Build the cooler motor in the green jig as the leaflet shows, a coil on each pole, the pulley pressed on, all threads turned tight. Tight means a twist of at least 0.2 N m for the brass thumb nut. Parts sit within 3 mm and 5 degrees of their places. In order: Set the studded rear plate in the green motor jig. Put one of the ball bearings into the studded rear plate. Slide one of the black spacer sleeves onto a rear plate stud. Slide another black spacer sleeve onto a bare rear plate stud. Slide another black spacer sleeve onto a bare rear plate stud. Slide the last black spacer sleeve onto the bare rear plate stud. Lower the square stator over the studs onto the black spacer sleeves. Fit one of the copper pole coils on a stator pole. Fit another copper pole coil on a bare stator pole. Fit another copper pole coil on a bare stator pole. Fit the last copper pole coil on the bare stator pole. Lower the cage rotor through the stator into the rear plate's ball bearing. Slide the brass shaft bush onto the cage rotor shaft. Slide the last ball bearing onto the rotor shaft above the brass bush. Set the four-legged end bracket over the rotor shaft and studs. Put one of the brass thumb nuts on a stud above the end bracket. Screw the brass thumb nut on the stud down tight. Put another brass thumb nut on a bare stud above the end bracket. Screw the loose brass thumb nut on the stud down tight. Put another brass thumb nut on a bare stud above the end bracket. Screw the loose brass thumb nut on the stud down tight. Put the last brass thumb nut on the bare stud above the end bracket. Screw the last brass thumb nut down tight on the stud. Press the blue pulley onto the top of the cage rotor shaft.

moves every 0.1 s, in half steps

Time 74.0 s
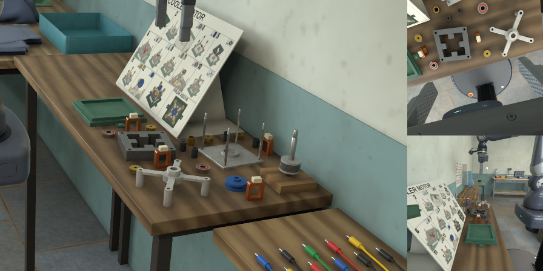C522 R492587593499600500545501411110e414507570

R499500498500500500460
R509500504500500500460
R522500511500498500460
R539518522500498500463
R555546529500496500500
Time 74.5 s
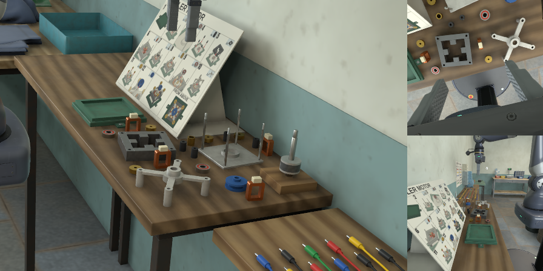C522 R499589596499600500546500411074e419508572

R567568534500496500500
R568578533500496500500
R567578534502496499500
R568580536501494497500
R567578534501494497500
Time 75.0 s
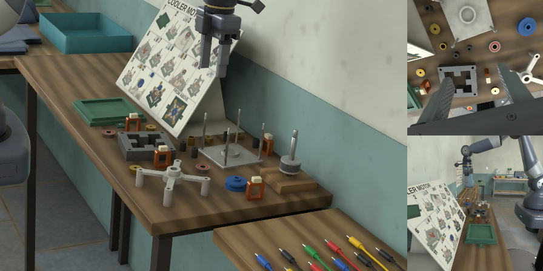C522 R517611606499600500550500413060e442518580

R567578534500496500500
R561578533500496500500
R554580527501496497500
R537568518501496497500
R516550507
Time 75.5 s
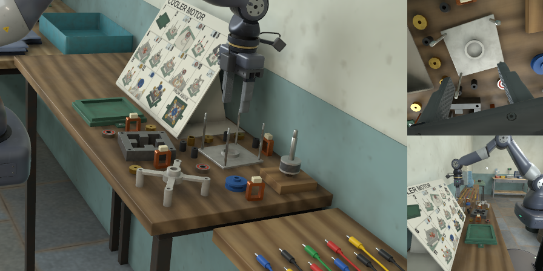C522 R531631613499600500553500415060e460534587

R503530501
hold
hold
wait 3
R497496499
hold
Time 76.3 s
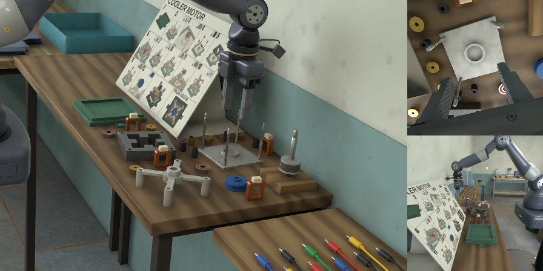C522 R531634613499600500553500415060e461535588

hold
R499500498
R501512497
R502528499
R500544500
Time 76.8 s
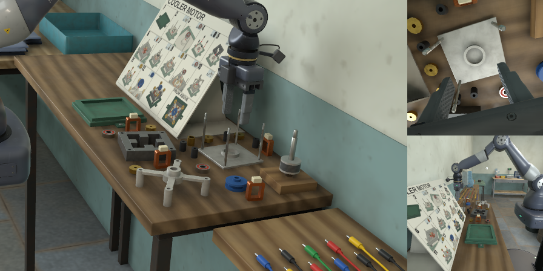C522 R531638614499600500553500415060e462536588

R499554498
R499560498
R497560499
R497556499
R497550499
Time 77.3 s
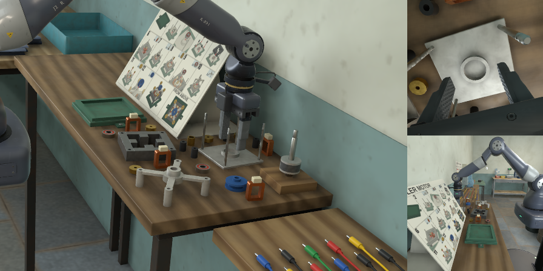C522 R531654614499600500553500415060e468544590

R499540498
R499526498
hold
hold
R499498498
hold
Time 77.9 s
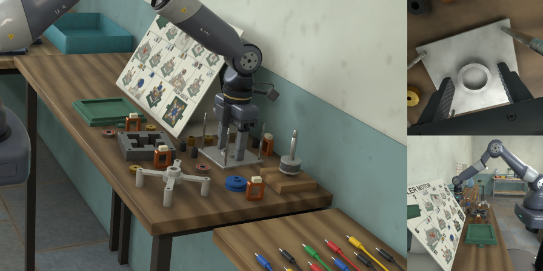C522 R531659613499600500553500415060e470547591

R500498500500500500460
R498498501500500500460
R497498499500500500460
R499498498500500500460
R499498498500500500490
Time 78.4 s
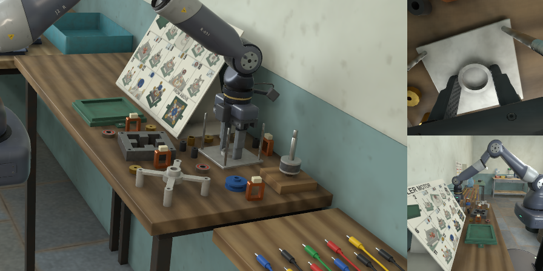C522 R531659613499600500553500415042e470547591

R499498498500500500490
R499494498500500500490
R499478498
R496454497
R481428494
R463414491502502499500
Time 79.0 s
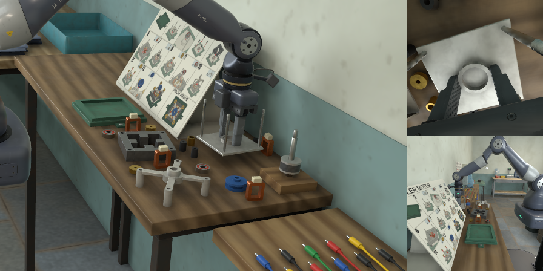C522 R529648613499600500553500415042e466541590

R435424485
R414450481500502500500
R401474481
R393488488499502503500
R393496509499502503500
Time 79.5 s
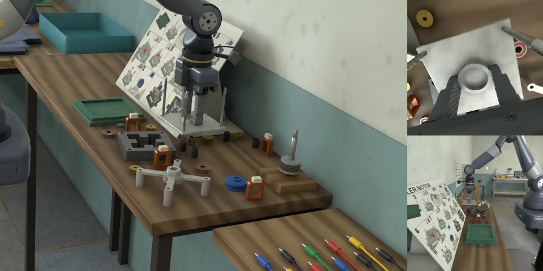C522 R504639609499600500551500414042e449524585

R399498532500504500500
R410498552
R420496567501502502500
R430496580501502502500
R436496587500502500500
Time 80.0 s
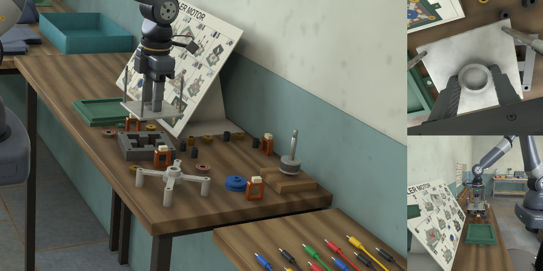C522 R482639626500600500549500413042e436518591

R442498594500502500500
R445498592
R445498592501502502500
R445496592
R440496590502502499500
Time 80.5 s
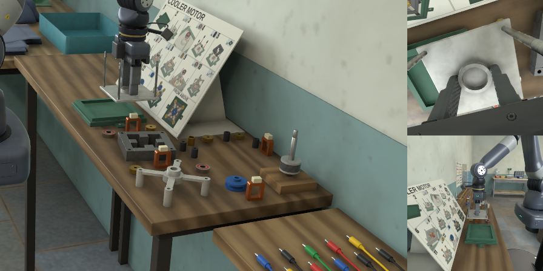C522 R468639649499600499547499412042e430520603

R436502583502502499500
R442524561503502501500
R454550537501502502500
R475552516
R491540505
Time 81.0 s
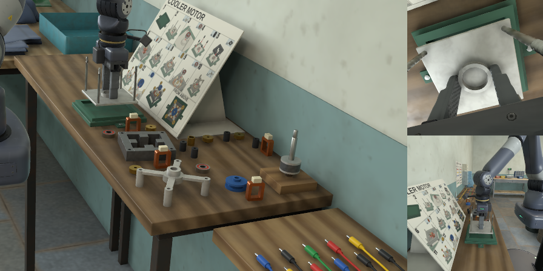C522 R454649663500600499546499411042e427526615

R501520497
hold
hold
hold
R499506498
R500514496
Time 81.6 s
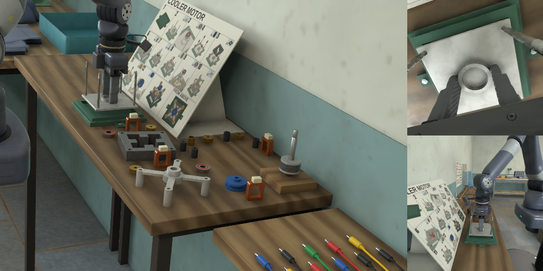C522 R455651663499600499546500411042e428527617

R499516494
R500512496
R499510498
R499508498
hold
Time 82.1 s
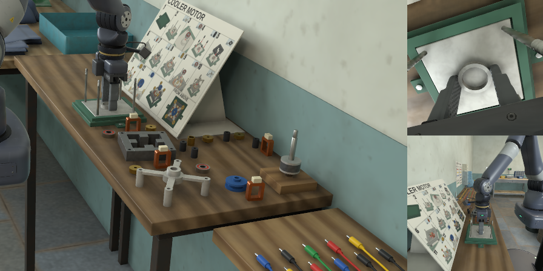C522 R455655663499600499546500411042e429529619

hold
hold
R501498497500500500512
hold
hold
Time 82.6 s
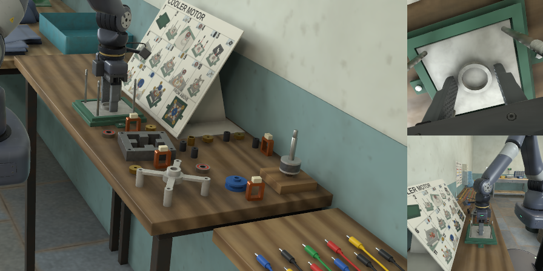C522 R455656663499600499546500411054e429530619

hold
hold
hold
hold
R499500498
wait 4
R500478496
R501454493
R498436480
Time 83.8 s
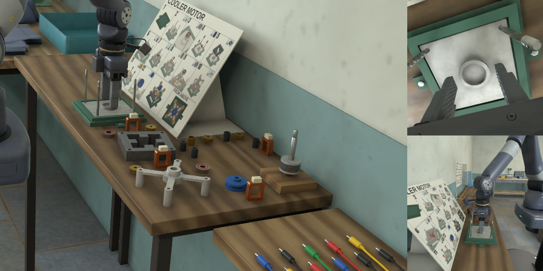C522 R455651662499600499546500411054e428527616

R501432461500502500496
R522456436
R545486416
R561500412
R569500414
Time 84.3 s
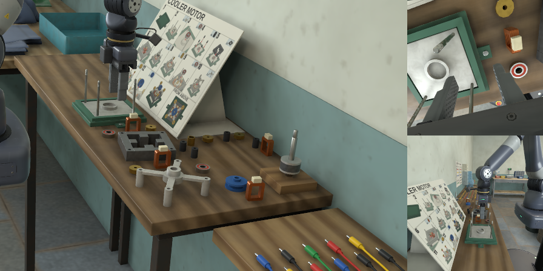C522 R463642645499600500545500411050e429519603

R573498417
R574498418
R573500421
R577500419
R577500419
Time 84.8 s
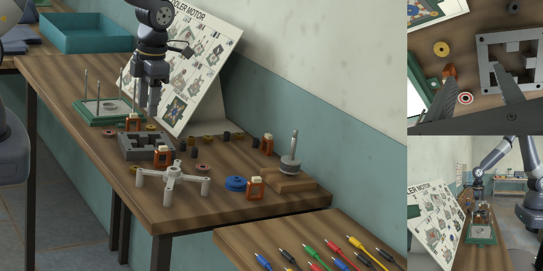C522 R483642624499600500545501411050e438519592

R576500417
R573500421
R575502420
R575510420
R571516425500498500500
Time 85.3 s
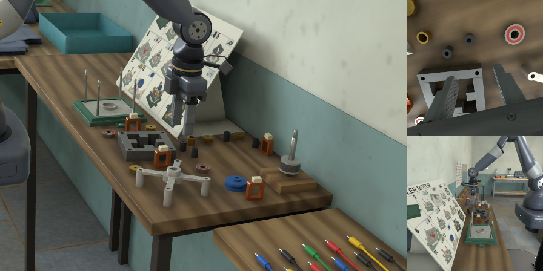C522 R504643602499600500545501411050e449523583

R564532430
R553544443
R531548465
R511540487
R500522500
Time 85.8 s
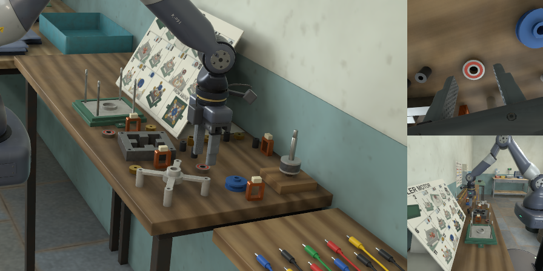C522 R516654590499600500546501411050e461532578

hold
hold
hold
R497498499
R497500499
R498508501
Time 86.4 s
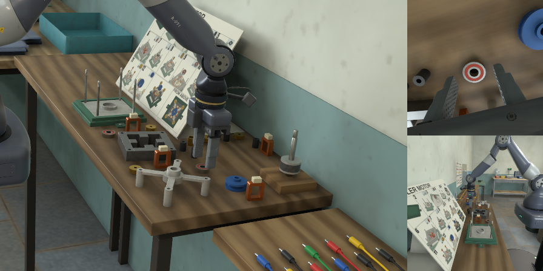C522 R515655590499600500546501411050e462533578

R496516502
R498516501
R497514499
hold
hold
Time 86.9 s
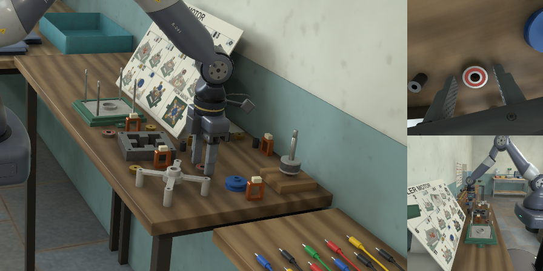C522 R515659591499600500546501411050e463535579

hold
hold
hold
R498498501
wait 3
R499500498500502500460
R499500498500502500460
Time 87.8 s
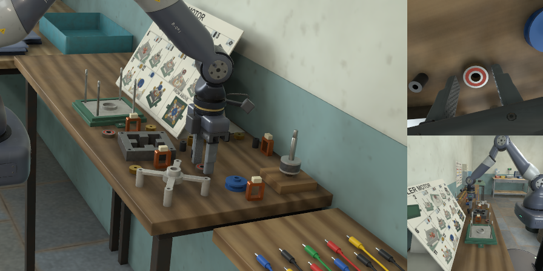C522 R515659591499600500545501411041e463535579

R500498500500500500460
R498498501500500500464
hold
hold
R499488498
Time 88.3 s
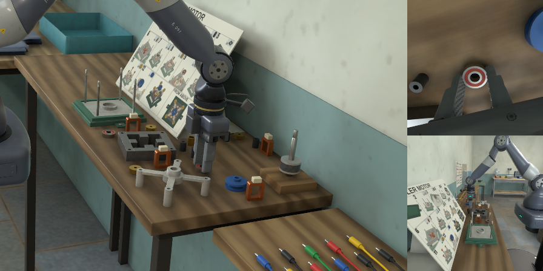C522 R515659591499600500545501411031e463535579

R499468498
R489444506
R475426521
R458426539
R440446553
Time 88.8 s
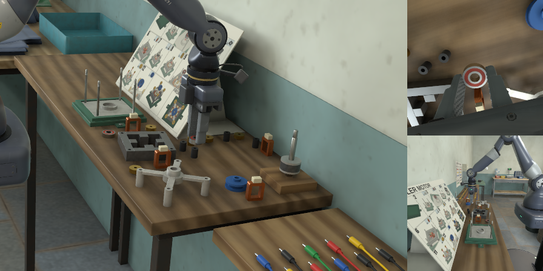C522 R509643597499600500545500411031e453526580

R426466565
R422482570
R421490576
R423496576
R426498577
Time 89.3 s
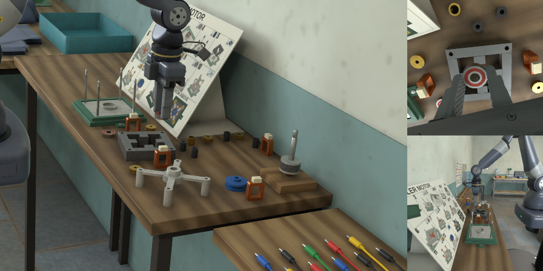C522 R488639617499600499545500411031e440519588

R427498579
R431496581
R433496585
R435498586
R438498587
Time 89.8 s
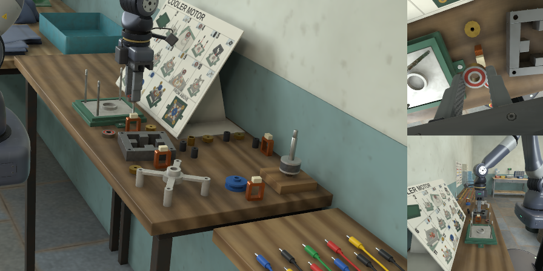C522 R469639639499600499545500411031e431518597

R441500587
R443504591
R448518583502500499500
R454536571
R468546550
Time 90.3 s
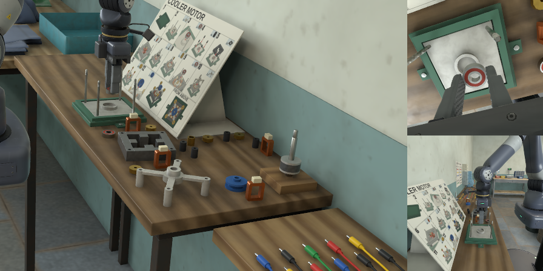C522 R455644661500600499545499411031e426523611

R487544523
R497530504
R501512497
hold
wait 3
R501498497
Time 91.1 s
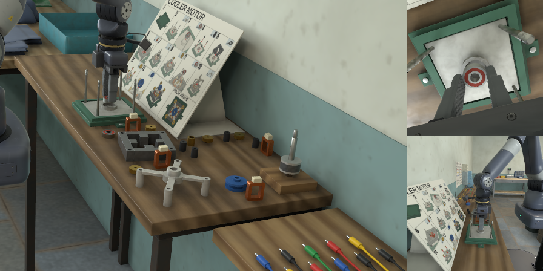C522 R454650663500600500545500411031e428527616

R503498496
hold
hold
hold
R498502496509500504500
R496504497516500509500
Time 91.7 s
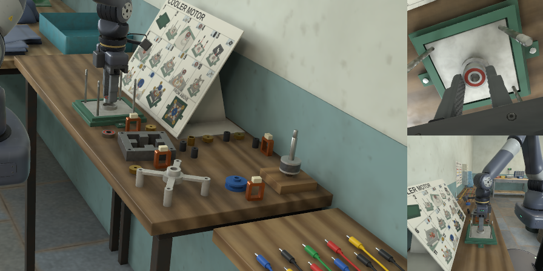C522 R455650663499600500545501411031e428526615

R496506497516500509500
R499506498513500507500
R499506498509500504500
R499504498
R500502496
